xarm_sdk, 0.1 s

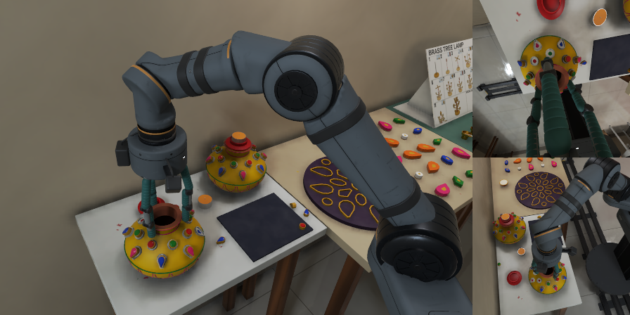R 556 153 890, 1 -1 -100, 55 -84 1, 72. Base. Camera 69 353 1426, 64 -49 -59, -56 -82 7
arm.set_servo_cartesian([556.1, 153.1, 890.3, 179.4, -0.1, 33.1])
arm.set_gripper_position(481)
base.move(0.0, 0.0, 0.0)

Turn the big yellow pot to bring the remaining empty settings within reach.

arm.set_servo_cartesian([555.5, 155.2, 892.3, 179.8, -0.3, 9.1])
arm.set_gripper_position(420)
base.move(0.0, 0.1, 0.0)
